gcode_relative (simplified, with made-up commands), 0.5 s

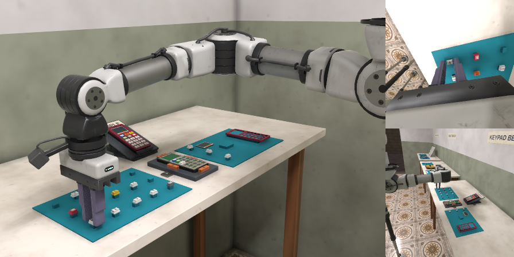R 636 352 26, 1 0 -100, 100 0 1, 20. Base. Camera 75 740 386, 61 -74 -29, -77 -64 -1

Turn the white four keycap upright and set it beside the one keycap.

G91 G1 X0.6 Y-0.9 Z6.8 A0.0 B0.0 C-0.5 S10.3
